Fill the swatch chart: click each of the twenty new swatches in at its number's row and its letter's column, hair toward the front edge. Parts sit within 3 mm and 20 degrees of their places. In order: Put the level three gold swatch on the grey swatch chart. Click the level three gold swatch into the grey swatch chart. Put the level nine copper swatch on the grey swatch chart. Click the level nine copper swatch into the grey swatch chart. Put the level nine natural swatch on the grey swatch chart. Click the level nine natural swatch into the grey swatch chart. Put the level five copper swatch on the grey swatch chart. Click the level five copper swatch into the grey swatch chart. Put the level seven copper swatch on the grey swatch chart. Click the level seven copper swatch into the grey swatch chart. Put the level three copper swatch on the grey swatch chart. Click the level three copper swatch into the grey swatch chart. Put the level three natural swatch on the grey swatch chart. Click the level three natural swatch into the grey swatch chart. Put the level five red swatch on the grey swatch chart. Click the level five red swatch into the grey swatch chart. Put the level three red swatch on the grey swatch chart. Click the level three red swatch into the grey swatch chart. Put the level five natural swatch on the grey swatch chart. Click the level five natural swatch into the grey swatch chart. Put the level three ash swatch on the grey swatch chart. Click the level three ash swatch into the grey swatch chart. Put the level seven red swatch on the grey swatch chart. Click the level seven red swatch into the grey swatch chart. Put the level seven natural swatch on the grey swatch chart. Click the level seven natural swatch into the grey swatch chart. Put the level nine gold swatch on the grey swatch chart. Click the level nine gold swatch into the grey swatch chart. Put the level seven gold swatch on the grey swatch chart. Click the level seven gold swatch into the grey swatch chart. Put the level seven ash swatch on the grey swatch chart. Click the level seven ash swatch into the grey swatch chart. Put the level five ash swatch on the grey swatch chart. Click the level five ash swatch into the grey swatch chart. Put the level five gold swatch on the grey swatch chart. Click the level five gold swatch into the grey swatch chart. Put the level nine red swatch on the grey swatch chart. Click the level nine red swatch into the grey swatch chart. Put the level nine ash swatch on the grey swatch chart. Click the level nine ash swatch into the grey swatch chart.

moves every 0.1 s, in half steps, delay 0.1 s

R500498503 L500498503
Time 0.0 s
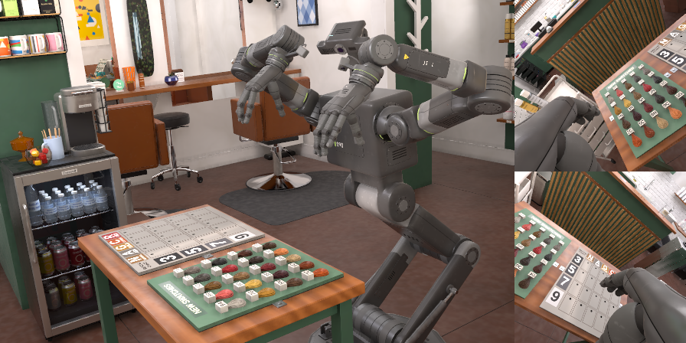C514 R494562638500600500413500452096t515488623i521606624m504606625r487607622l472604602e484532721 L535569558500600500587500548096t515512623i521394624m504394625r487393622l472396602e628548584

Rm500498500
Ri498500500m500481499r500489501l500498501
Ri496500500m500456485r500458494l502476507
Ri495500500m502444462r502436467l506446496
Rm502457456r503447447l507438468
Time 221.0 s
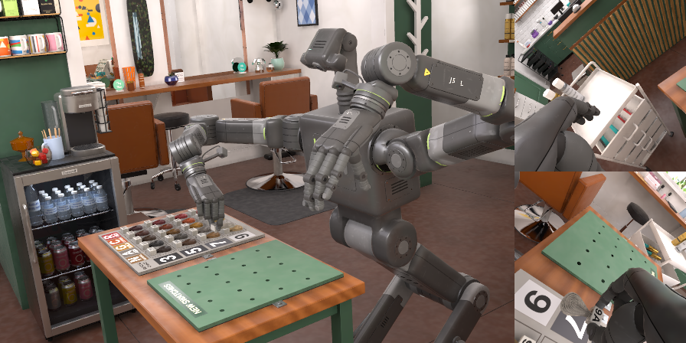C514 R455626610500600499553500415010t515529624i515562625m507545563r490542556l478541551e449580705 L523569471500600500584500554096t515512623i521394624m504394625r487393622l472396602e614548502

R487502630
R487508611
R491516577
R494522548
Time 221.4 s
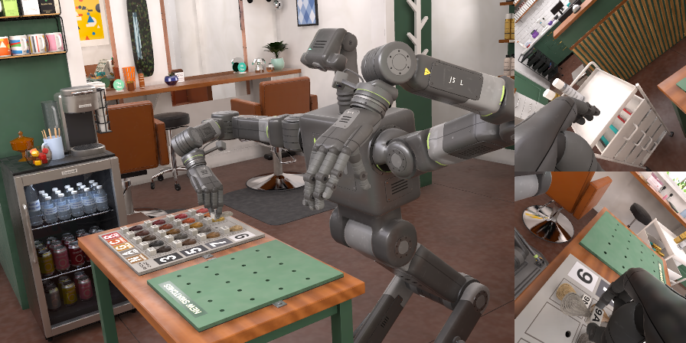C514 R453628632500600499553499415010t515529624i515562625m507545563r490542556l478541551e463581723 L523568471500600500584500554096t515512623i521394624m504394625r487393622l472396602e614548502

R496518523
hold
hold
hold
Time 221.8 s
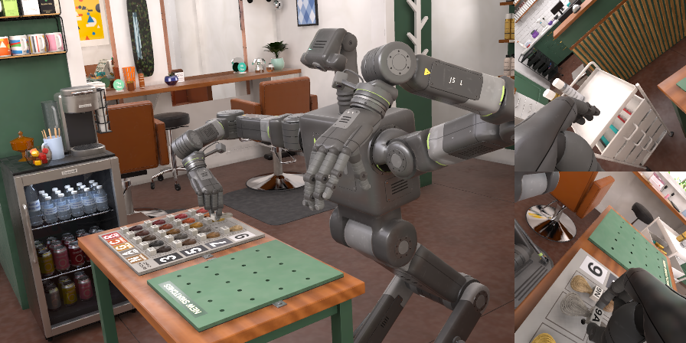C514 R453630635500600500553500415010t515529624i515562625m507545563r490542556l478541551e465581725 L523568471500600500584500554096t515512623i521394624m504394625r487393622l472396602e614548502

hold
hold
hold
R499500497
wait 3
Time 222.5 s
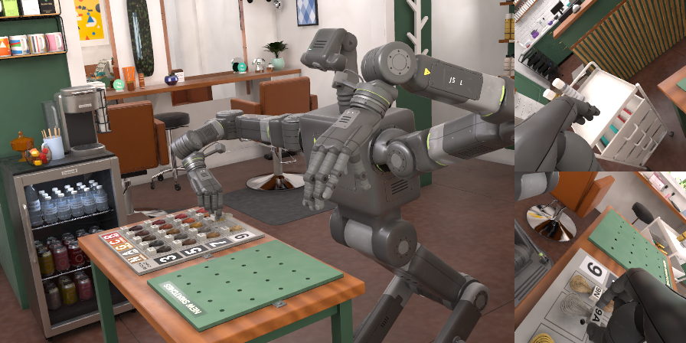C514 R453630634500600500553500415010t515529624i515562625m507545563r490542556l478541551e464581724 L523568471500600500584500554096t515512623i521394624m504394625r487393622l472396602e614548502

R500508504
R501516507
R501518507
R501514503
R499512502
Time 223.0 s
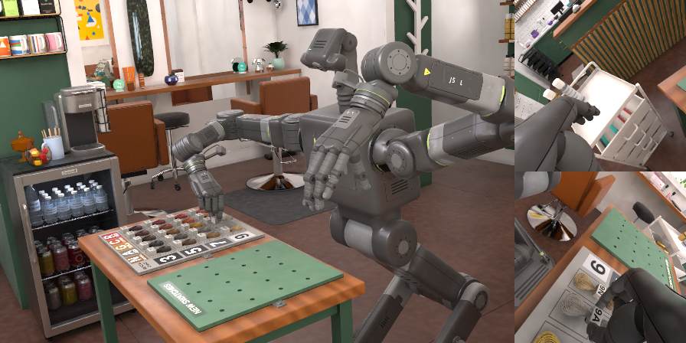C514 R453633635500600500553500415010t515529624i515562625m507545563r490542556l478541551e465581725 L523568471500600500584500554096t515512623i521394624m504394625r487393622l472396602e614548502

R500512500
R500510500
R500510500
hold
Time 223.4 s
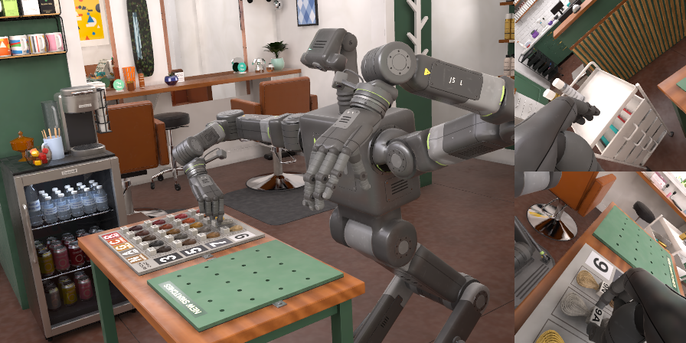C514 R453635635500600500553500415010t515529624i515563625m507545563r490542556l478541551e465582725 L523568471500600500584500554096t515512623i521394624m504394625r487393622l472396602e614548502

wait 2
R499500502t501512497i502488496r500501500
Rt500504499i500496499
Rt500499500i500501500r500499500
R500500500t500498500i500501500r500499500
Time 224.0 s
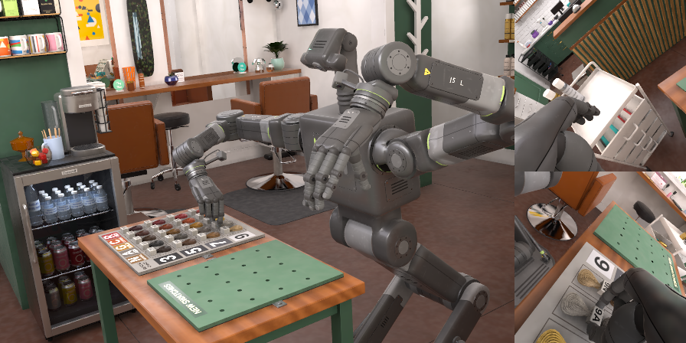C514 R453636635500600500553500415010t515529624i515564626m507545563r490543556l478541551e465582725 L523568471500600500584500554096t515512623i521394624m504394625r487393622l472396602e614548502

R500498500t500498500i500501500
R500494500t500498500i500502500
R500486500496500498500t500495500i500507500m500500502r500500501l500499501
R499480497493500497500m500501504r500498503l501498503
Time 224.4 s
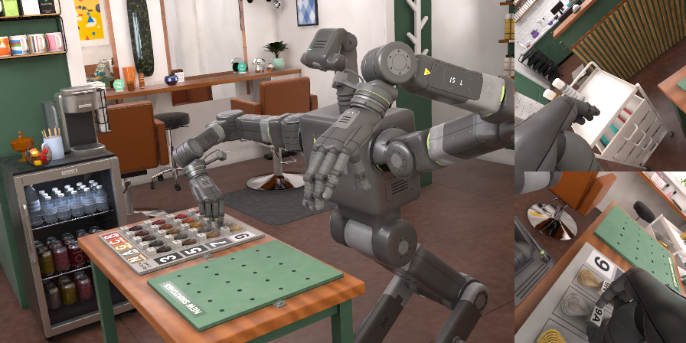C514 R453636635500600500553500415014t515526624i515566626m507545563r490542556l478541551e465582725 L523568471500600500584500554096t515512623i521394624m504394625r487393622l472396602e614548502

R503476488491500496500i500504500m500498507r500499506l501498505
R509478480489500495500m499498508l500499503
R512486474492500494500m499498507r500500503l500500502
R511498476494500495500m500500502r500500502l500500502
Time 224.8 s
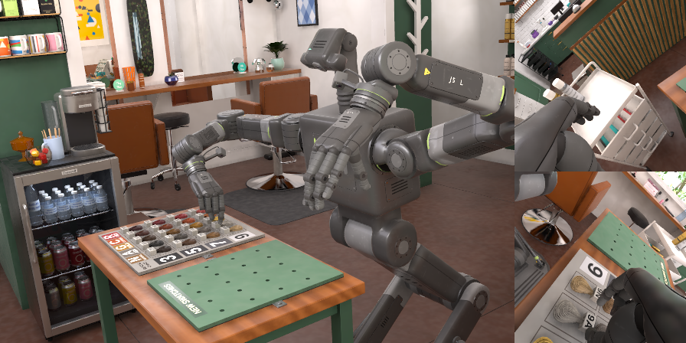C514 R454631632503600493553493416020t515522624i515571626m506543571r490540562l478539555e465581725 L523568471500600500584500554096t515512623i521394624m504394625r487393622l472396602e614548502

R507510484t500500501m500501502r500500502
R503518493
R501526498r500500502l500500502
R500534500m500500501r500500502
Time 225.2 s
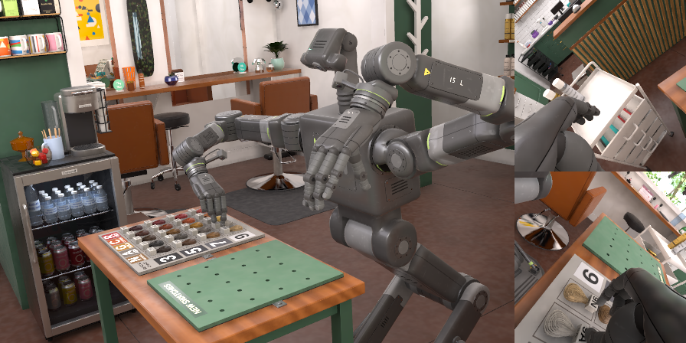C514 R455632629505600492553490416020t515522624i515572626m506544573r490540564l478539557e464582724 L523568471500600500584500554096t515512623i521394624m504394625r487393622l472396602e614548502

R500534500499500497500
Rl501500501
R500532500
hold
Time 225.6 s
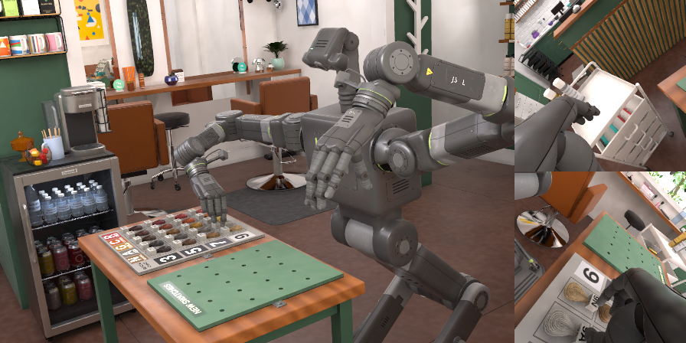C514 R455633629503600493553492415020t516522624i515571626m506544574r490540566l479539559e463582723 L524569471500600500584500554096t515512623i521394624m504394625r487393622l472396602e614548502

R502532501
R502518501
R502496501t499499501
R499466502t499492501i500506500
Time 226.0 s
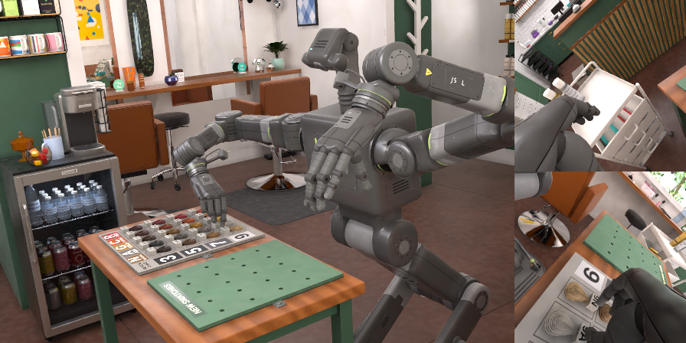C514 R455633629504600493553492415020t515522624i515571626m506544574r490540566l479539559e463582723 L523569471500600500584500554096t515512623i521394624m504394625r487393622l472396602e614548502

R498438504t499486501i500512500
R493412515t500486500i500513500
R485394528t501492500
R471382544t501497499
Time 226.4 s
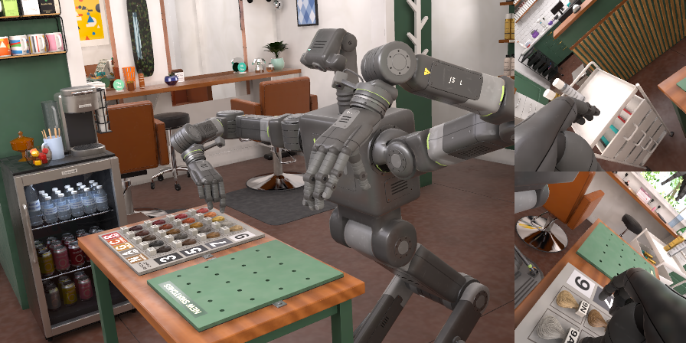C514 R454617632505599491553490416040t515509625i515584626m506544574r490540566l479539559e465580725 L523568471500600500584500554096t515512623i521394624m504394625r487393622l472396602e614548502

R462380560
R455390570
R454404572
R466434555
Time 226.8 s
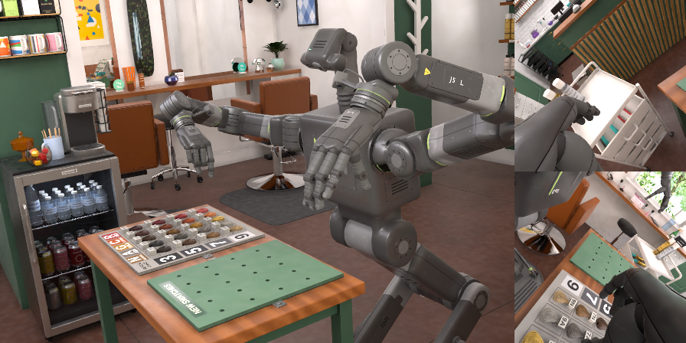C514 R446595645505599491553489416041t515508624i515585626m506544574r490540566l479539559e467578726 L523568471500600500584500554096t515512623i521394624m504394625r487393622l472396602e614548502

R482466529
R494490508
hold
hold
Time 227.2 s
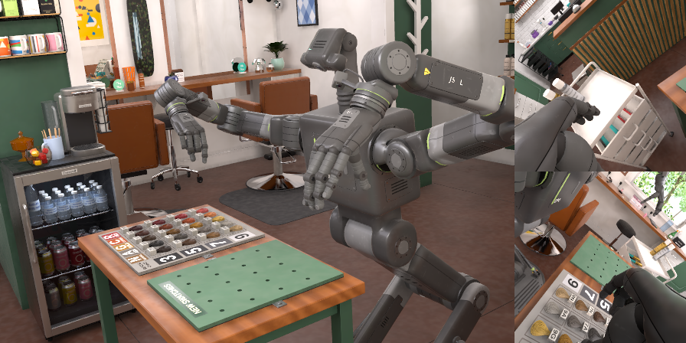C514 R444590649506599491553489416041t515508624i515585626m506544574r490540566l479539559e467578726 L523568471500600500584500554096t515512623i521394624m504394625r487393622l472396602e614548502

hold
hold
hold
hold
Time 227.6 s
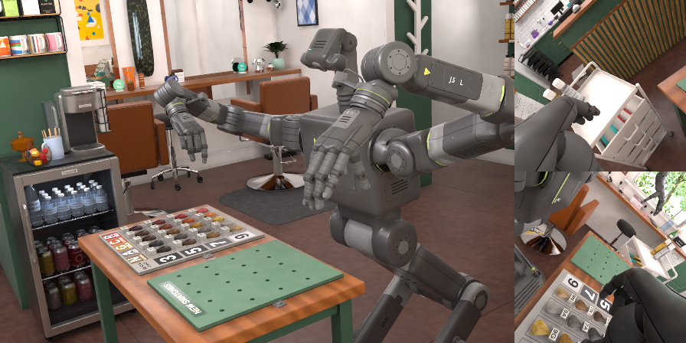C514 R444591649505599491553490416041t515508624i515585626m506544574r490540566l479539559e467578726 L523568471500600500584500554096t515512623i521394624m504394625r487393622l472396602e614548502

hold
hold
hold
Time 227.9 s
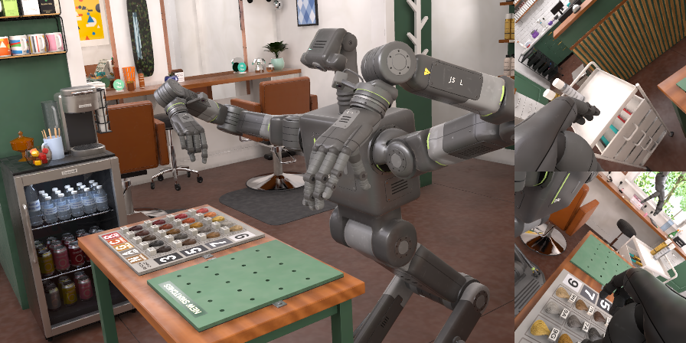C514 R444591649505599491553490416041t515508624i515585626m506544574r490540566l479539559e467578726 L523568471500600500584500554096t515512623i521394624m504394625r487393622l472396602e614548502

hold
hold
hold
hold
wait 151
done
